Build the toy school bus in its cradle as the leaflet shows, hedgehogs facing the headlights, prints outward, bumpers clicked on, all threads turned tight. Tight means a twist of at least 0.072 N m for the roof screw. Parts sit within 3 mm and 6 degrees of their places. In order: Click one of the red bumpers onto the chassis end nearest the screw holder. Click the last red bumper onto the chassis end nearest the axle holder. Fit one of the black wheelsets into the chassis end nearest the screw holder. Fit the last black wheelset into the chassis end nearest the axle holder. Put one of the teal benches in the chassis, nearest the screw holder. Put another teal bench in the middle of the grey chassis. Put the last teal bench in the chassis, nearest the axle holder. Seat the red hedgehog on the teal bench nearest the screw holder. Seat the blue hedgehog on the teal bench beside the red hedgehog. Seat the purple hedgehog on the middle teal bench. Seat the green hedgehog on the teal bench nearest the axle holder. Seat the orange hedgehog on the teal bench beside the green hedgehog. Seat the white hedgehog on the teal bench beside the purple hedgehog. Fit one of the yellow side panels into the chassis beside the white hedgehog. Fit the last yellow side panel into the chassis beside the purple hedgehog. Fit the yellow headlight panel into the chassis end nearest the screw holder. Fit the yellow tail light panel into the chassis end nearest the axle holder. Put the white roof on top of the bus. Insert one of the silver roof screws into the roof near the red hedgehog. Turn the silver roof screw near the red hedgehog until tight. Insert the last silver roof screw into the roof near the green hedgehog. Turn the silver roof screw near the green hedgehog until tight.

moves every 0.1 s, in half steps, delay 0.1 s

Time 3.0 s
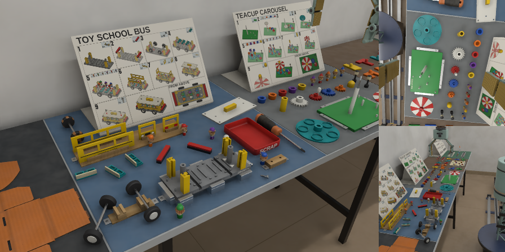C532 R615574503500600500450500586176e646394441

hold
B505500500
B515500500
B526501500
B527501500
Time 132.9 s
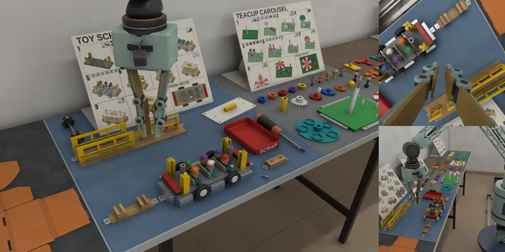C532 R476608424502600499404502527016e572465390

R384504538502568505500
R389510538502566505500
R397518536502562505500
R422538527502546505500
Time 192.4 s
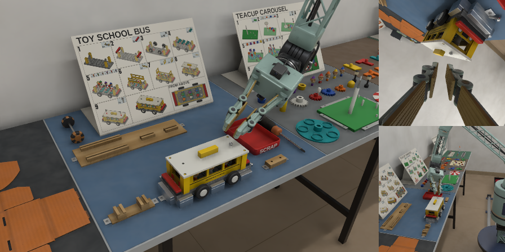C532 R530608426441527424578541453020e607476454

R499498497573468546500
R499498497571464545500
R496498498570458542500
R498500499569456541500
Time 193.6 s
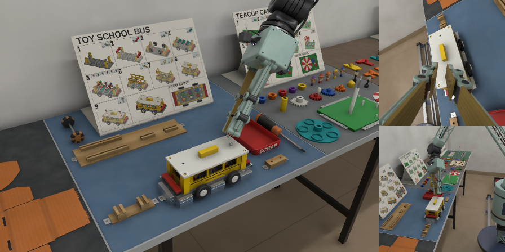C532 R529608425459575448474545586020e612448420

R497502496554428522500
R497502496550428520500
R499500497548424517500
R499500497546422511500
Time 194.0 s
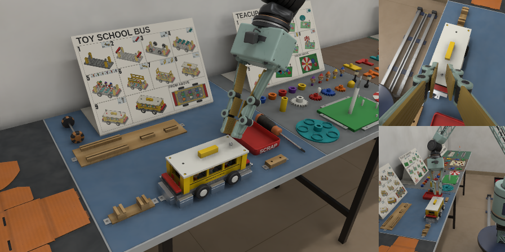C532 R529608425469587461427505568020e612443409

R498500499544420510500
R496502498542420507500
R499504497539418503500
R497504496536416501500
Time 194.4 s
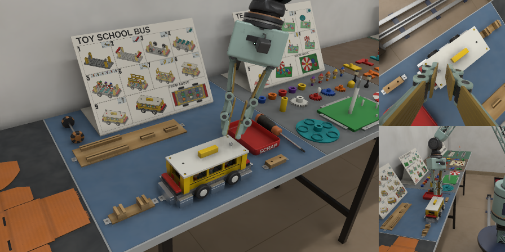C532 R529608424480595475402483513020e611441400

R499504497533416497500
R498504499531416494500
R499506497527422492500
R499508497522430489500
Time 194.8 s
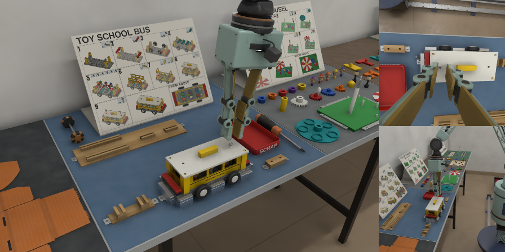C532 R528609424492599490414488450020e607440393

R501512498515452492500
R500514500509474496500
R502510501504490497500
R500504500
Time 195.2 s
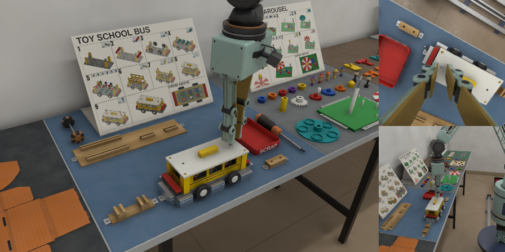C532 R528611424499600500439499421020e603441389

hold
hold
R500512500500502500495
R503522499
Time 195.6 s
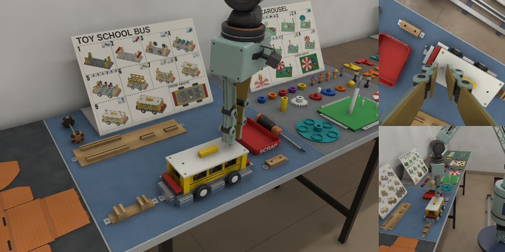C532 R528611424500600500440500420020e602442389

R502524501500500500500
R500514500
R498506499
hold
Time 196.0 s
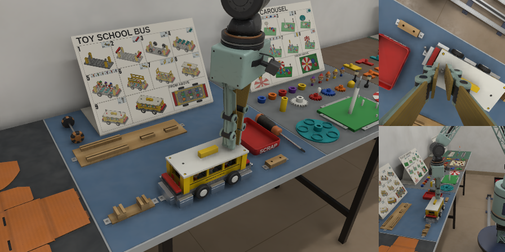C532 R528615424500600500440500420015e600443390

R500502500
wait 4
R500504500
hold
hold
R500502500
R500500500500500500495
R500498500
hold
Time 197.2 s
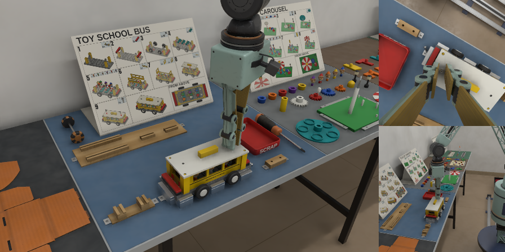C532 R528616424500600500440500420013e600443390

hold
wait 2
R500500500500500500491
hold
hold
